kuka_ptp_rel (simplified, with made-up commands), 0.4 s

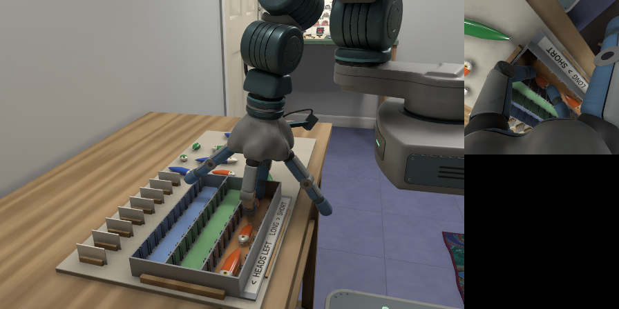R joints 22 -89 26 125 7 26 -25, 377 224 31, 11 -1 -99, 2 100 0, 34, tips 0 -26 158, 121 0 141, 0 27 157, -122 0 140. Torso joints 571. Base. Camera 235 796 370, 28 -88 -39, -96 -29 -4

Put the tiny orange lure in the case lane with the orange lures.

GRIP(42.3)
SET_thumb({thumb_x 0.0, thumb_y -6.5, thumb_z 1.0})
SET_middle({middle_x 0.0, middle_y 6.4, middle_z 1.0})
